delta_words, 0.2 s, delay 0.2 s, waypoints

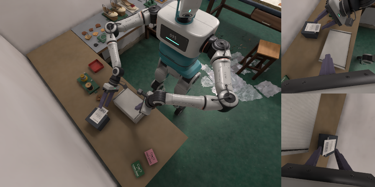R -305 884 380, -46 59 -66, -33 -81 -48, 58. L -67 832 335, -48 86 15, 32 1 95, 0. Base. Camera 990, -5 88 47, 100 5 0

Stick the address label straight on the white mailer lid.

R left 4 down 6 near 9 L left 1 down 1 tipaway 0 open 1 B501500500
